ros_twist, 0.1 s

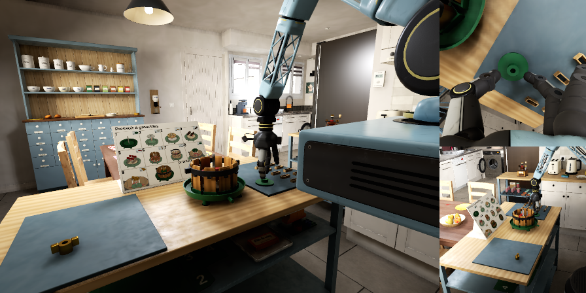R 637 -222 67, 0 1 -100, 50 -87 -1, 47, tips 0 -37 176, 30 122 159, 0 33 178, -30 124 158. Camera 8 475 360, 79 -58 -19, -59 -81 -2

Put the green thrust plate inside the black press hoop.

twist: {linear: {x: 0.004, y: 0.000, z: -0.060}, angular: {x: 0.00, y: 0.00, z: 0.00}}
gripper: {position: 0.043}
thumb: {thumb_x: 0.000, thumb_y: -0.026, thumb_z: 0.000}
index: {index_x: 0.000, index_y: 0.000, index_z: 0.000}
middle: {middle_x: 0.000, middle_y: 0.000, middle_z: 0.000}
ring: {ring_x: 0.000, ring_y: -0.012, ring_z: 0.003}
